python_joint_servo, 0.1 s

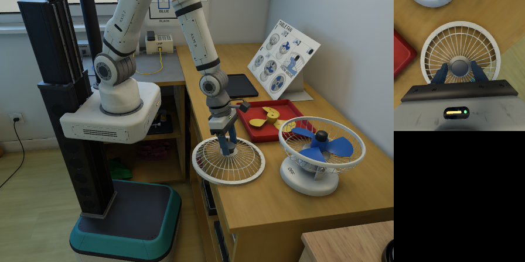R joints 21 24 132 -3 5 3, 486 -160 60, 30 -12 -95, -35 -94 0, 58. Torso joints 476. Base. Camera 464 -886 630, -10 81 -58, 99 13 2
arm.servo_j([0.358, 0.424, 2.301, -0.049, 0.093, 0.049])
arm.gripper.move(0.058)
torso.move(0.476)
base.move(0.000, 0.000, 0.000)

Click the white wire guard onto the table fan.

arm.servo_j([0.360, 0.424, 2.301, -0.044, 0.092, 0.042])
arm.gripper.move(0.018)
